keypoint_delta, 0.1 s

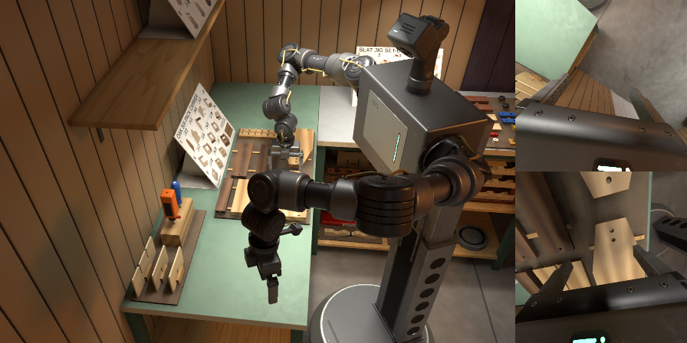R 77 1170 1405, 0 100 0, 99 0 -13, 110. L -9 909 668, 0 100 0, 27 0 -96, 110. Base. Camera 1264, -2 65 76, 100 3 0

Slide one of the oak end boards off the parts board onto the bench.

R523521497 L500500500 B500500500
